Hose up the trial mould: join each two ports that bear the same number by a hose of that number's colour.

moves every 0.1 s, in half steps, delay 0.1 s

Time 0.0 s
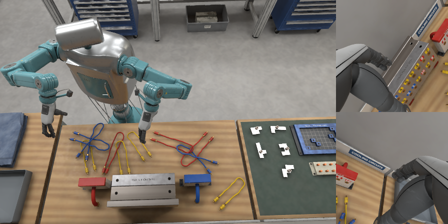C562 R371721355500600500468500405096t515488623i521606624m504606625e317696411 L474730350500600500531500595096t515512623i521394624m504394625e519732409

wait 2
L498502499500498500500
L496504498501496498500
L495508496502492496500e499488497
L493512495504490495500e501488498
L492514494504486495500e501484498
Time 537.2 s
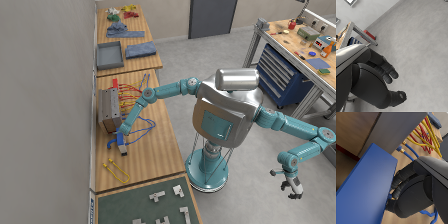C549 R415803455493600496493504600010t511534624i522558626m503560625e464726481 L656764330500600499443501582028t515474625i521432626m504432625e705719387

Rt508536483i497475488m502487494
Rt506520493i498488495m501495497
Rt505500499i499503499m501504499
R492498494t504492501i500508500m501507500
Rt505490501i500508499m501507500
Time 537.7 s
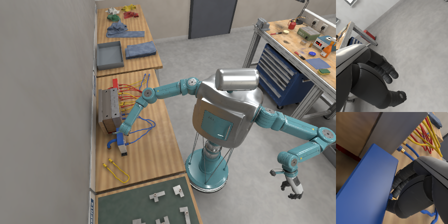C549 R414803455492600495493504600015t513533623i521563625m504564625e464726481 L656763330500600500443501582028t515474625i521432626m504432625e705719387

Rt503491501i500507500
Rt501497500i499503500m500501500
Ri500500501
R505502504500494503500i500498500
R515504506499486504500t499501500
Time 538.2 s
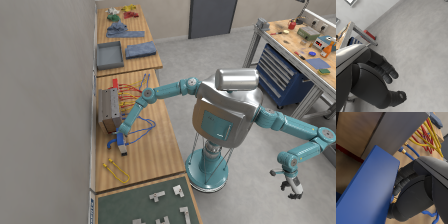C549 R414803454491600495491504600027t516526624i521568626m504568625e464726482 L656764330500600500443501582028t515474625i521432626m504432625e705719387

R523504509501480506500
R527504510501478506500
R523506506499482504500
hold
hold
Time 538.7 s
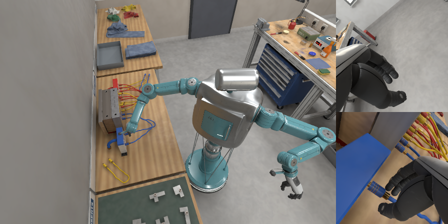C549 R419804456488599493476504597026t515526624i521567625m504568625e464725491 L656763330500600500443501582028t515474625i521432626m504432625e705719387

hold
Rt500504500i500495500m500495500
hold
Rt500504500i500495500m500495500
Rt500504500i500495500m500495500
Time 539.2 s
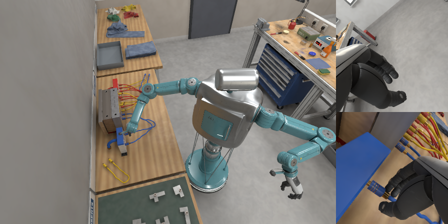C549 R419804456488599493476504597017t515530624i521562625m504563625e464725490 L656764330500600500443501582028t515474625i521432626m504432625e705719387

Ri500495500m500495500
Rt500504500i500495500m500495500
Rt500504500i500499500m500495500
Rt500504500m500495500
Rt500499500m500495500
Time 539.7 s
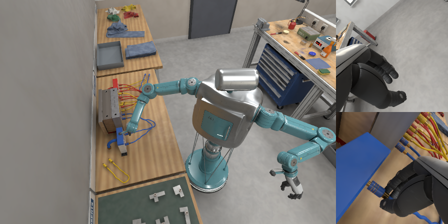C549 R419804456488599494476504597009t515534625i521559626m504557626e464725491 L656763330500600500443501582028t515474625i521432626m504432625e705719387

Rm500494500
R500500500t500502500i500498500m500498499
Rt502519494i499488496m500494496
Rt504536484i498478490m501489493
Rt506545474i498471484m501483490
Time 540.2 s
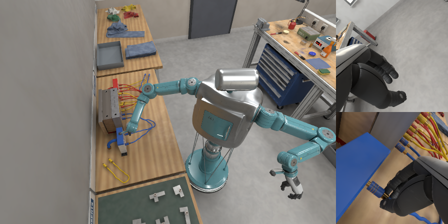C549 R419804456488599494476504597005t515535624i523556625m504555626e464725491 L656764330500600500443501582028t515474625i521432626m504432625e705719387

Ri496472485m501484491
Ri493474486
Ri496473485
Ri497472484m500483491
Ri497471484
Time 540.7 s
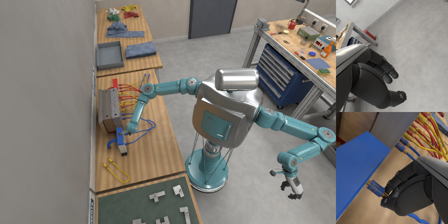C549 R419804456488599493476504597004t515537624i522557625m505555626e464725491 L656764330500600500443501582028t515474625i521432626m504432625e705719387

R497498500501500498500
R494498498501500491500
R490498497503502490500
R485496497
R479494495499502502500
R475494494
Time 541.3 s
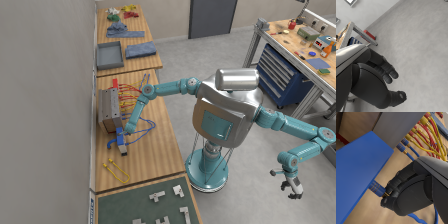C549 R419804456494600495476503597004t515537624i521557625m505555626e464725488 L656764330500600500443501582028t515474625i521432626m504432625e705719387

R470494493496500505500
R469494492
R470494493
hold
R481496496
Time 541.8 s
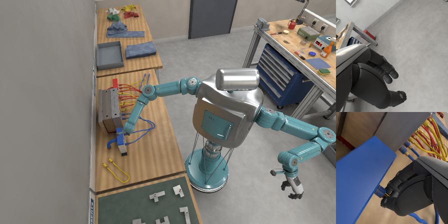C549 R417803456494600495476504597004t515536624i521557625m505555626e464725487 L657764330500600499443500582028t515474625i521432626m504432625e705719387

R500500500499500502500e496490505
R506502502500500500500
R504502501
hold
hold
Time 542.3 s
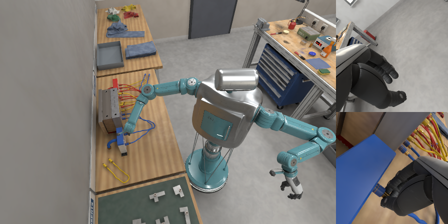C549 R418804456494600494476504597004t515537624i521557625m505555626e463724488 L656763330500600500443501582028t515474625i521432626m504432625e705719387

hold
Rt506542477i498472485
R501496498t504531485i498480490m499490494
R507476500t501508497i499497498m499503498
R515450503t500491500i500510500m499512499
R525424506502500501500t499487501i498511500m500513500
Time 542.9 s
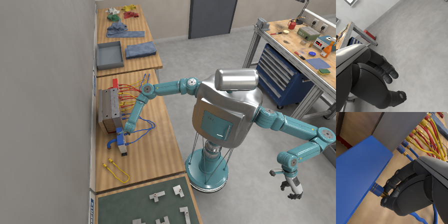C549 R419799456494600495476504597004t516539623i522558625m504559624e463722490 L655763330500600500443501582028t515474625i521432626m504432625e705719387

R537410510503500502500i499512501
R546404511504500501500t500493501i499505501m500504501
R552404513504500501500t500498500i499501500
R565426515
R576458518
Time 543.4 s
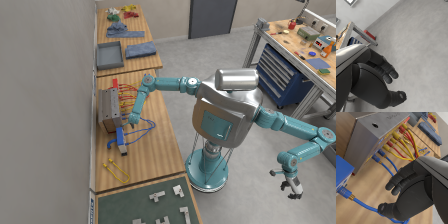C549 R432776459492600497476501597028t515525624i521568626m504569626e464714502 L656764330500600500443501582028t515474625i521432626m504432625e705719387

R573482518
R562496517
R537502510
hold
R501502498501502498500
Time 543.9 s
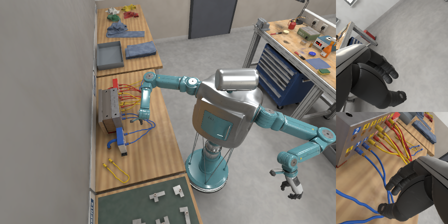C549 R445774462492600497476501597028t515525624i521568626m504569626e465714508 L656764330500600500443501582028t515474625i521432626m504432625e705719387

hold
R500500500
hold
hold
B504498499
B514495497
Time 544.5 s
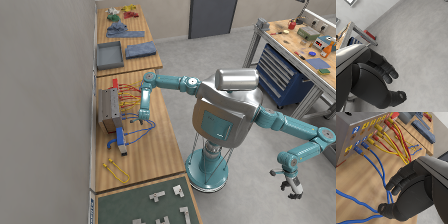C549 R444774462493600498477500597028t515525624i521568626m504569626e465714507 L655763330500600499443501582028t515474625i521432626m504432625e705719387

B524492494
B526491494
B518494496
hold
hold
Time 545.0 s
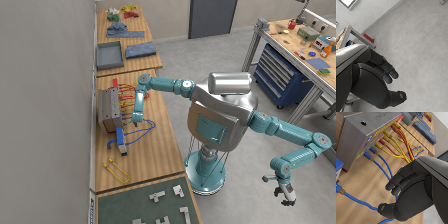C549 R435774458493600498478500598028t515525624i521568626m504569626e457714503 L644764322501600500445501583028t515474625i521432626m504432625e695719379

hold
hold
hold
hold
hold
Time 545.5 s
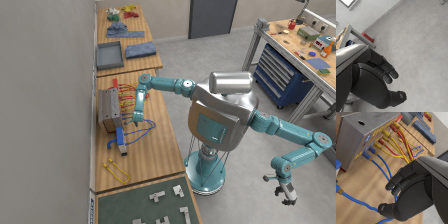C549 R436774458493600498478500598028t515525624i521568626m504569626e458714503 L645764323500600500445501583028t515474625i521432626m504432625e696719379

hold
hold
R502500477500486500500t500501500i500499500m500499500
R503500451501472498500
R505500425501458498500e487498446
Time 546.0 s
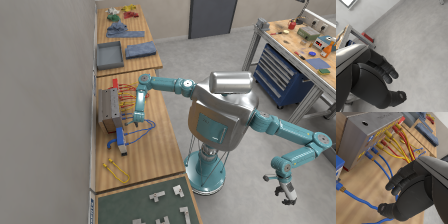C549 R437774454493600498469500595027t515526624i521568626m504568626e457714500 L645763323500600499444501583028t515474625i521432626m504432625e696719379

R502502408501448498500
R500502401500444497500
R496502399500444497500
R493500397501444498500
R489502396501442498500
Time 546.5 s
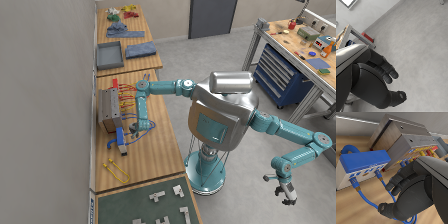C549 R436774428497600497427500569026t515526624i521567626m504568626e454715483 L645763323500600499445501583028t515474625i521432626m504432625e696719379

R484502395501442498500e500496441
R480502394501444498500e503492438
R476500394500444500500e505492442
R473500394500444500500
R472502399502446501500
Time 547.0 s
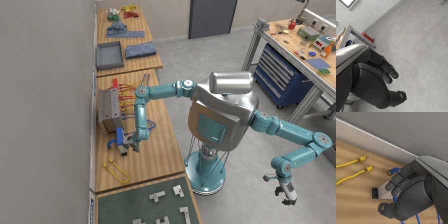C549 R431775400500600498403501524026t515526624i521567626m504568626e455714467 L645764323500600500445501583028t515474625i521432626m504432625e696719379

R476502404502448501500
R479502413500452500500
R482502423500458500500
R487502436500466500500
R491502451500474500500e511498471
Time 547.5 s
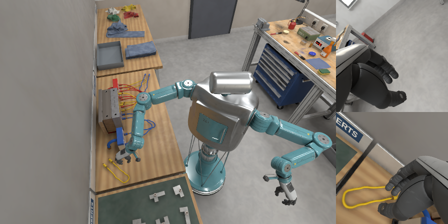C549 R426775378500600501401500483026t515526624i521567626m504568626e459715455 L645763323500600499445501583028t515474625i521432626m504432625e696719379

R495502472497486500500
R497500490
R499502502500500500500
R499500502
R500500500500500500500
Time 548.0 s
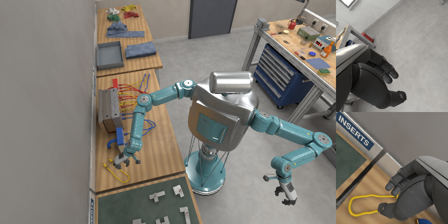C549 R425775375500600500403500477026t515526624i521567626m504568626e459714452 L645763323500600500445501583028t515474625i521432626m504432625e696719379

R500504500
R500530500
R500560500
R500580500
R500588500
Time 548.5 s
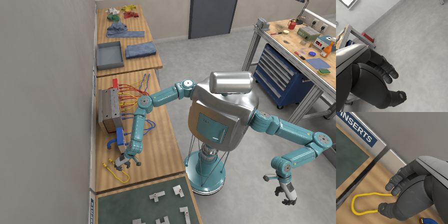C549 R425786374500600500403500477026t515526624i521567626m504568626e461720451 L645764323500600500445501583028t515474625i521432626m504432625e696719379

R500592500e516540482
R500592500
R500586500
R502580501
R500566500
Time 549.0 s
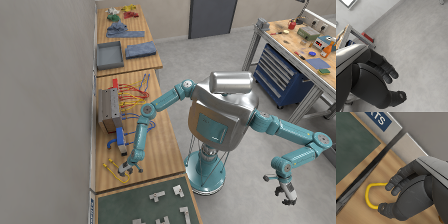C549 R425809375500600500403500477026t515526624i521567626m504568626e466731446 L645763323500600500445501583028t515474625i521432626m504432625e696719379

R500552500
R500544500
R500538500
R501524498
hold
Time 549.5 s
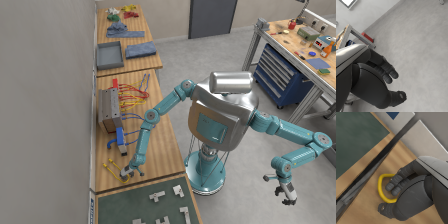C549 R425819374500600500403500477026t515526624i521567625m504568626e471738442 L645763323500600499445501583028t515474625i521432626m504432625e696719379

hold
Rt500503500i500497500m500497500
Rt500508500i500492500m500491500
Rt501507499i500495499m500497499
Rt502523493i499485495m500492497
Rt505536484i499477490m500488495
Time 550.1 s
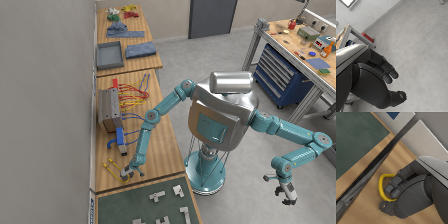C549 R425820374500600500403500477011t515535623i521559624m504562624e471738442 L645764323500600500445501583028t515474625i521432626m504432625e696719379

Rt505535482i499477490m500487495
hold
Rt504532483i498479490m501488495
Rt505533483i499478490m501487495
Rt504531484i499479490
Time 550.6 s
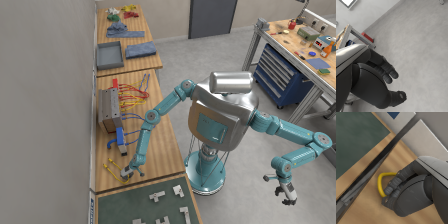C549 R425820374500600500403500477003t515539623i520556624m504559625e471738442 L645764323500600500445501583028t515474625i521432626m504432625e696719379

Rt504529486i500480491m500488495
Rt504524489i501484493m500490496
Rt503520492i501487495m500492497
R503502502500498500500t503517494i502489496
R525502506500492500500t502514495i500490497m500495498
R551502512500486500500t502512496i500492497e473486535
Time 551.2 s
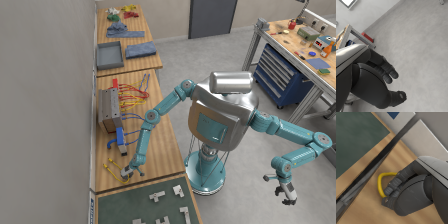C549 R425820375500600500403500476003t515539623i520556625m504557625e469738444 L645764323500600500445501583028t515474625i521432626m504432625e696719379

R569504518501482498500t501510497i500493498m500496499e471484541
R574504521501480498500t501509497i500494498e475486541
R576502525501480498500t501508498m500497499
R575504527501480498500t501507498i500495499
R573502528501482498500t501506498i500496499
